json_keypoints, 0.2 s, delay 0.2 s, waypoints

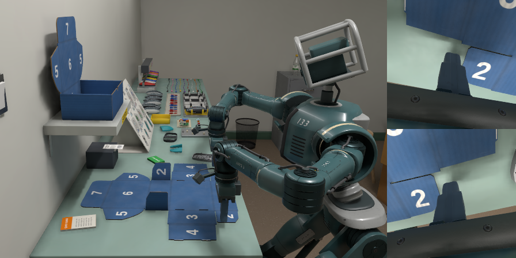R 367 -207 36, 1 -4 -100, -3 -100 4, 0. L 383 203 34, 0 4 -100, -3 -100 -4, 0. Base. Camera 543 1200 627, -6 -95 -30, -100 5 2
{"right": {"points": [365.9, -202.8, 155.9, 367.5, -197.2, 35.7, 366.8, -217.2, 36.4]}, "left": {"points": [383.2, 197.7, 153.7, 383.0, 192.9, 33.3, 383.5, 212.9, 34.2]}, "base": [0.0, 0.0, 0.000]}

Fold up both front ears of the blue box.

{"right": {"points": [357.5, -180.9, 132.4, 358.6, -174.8, 12.1, 357.9, -194.8, 12.7]}, "left": {"points": [375.0, 179.2, 132.5, 374.6, 173.5, 12.2, 375.3, 193.5, 12.9]}, "base": [0.4, 0.4, 0.000]}
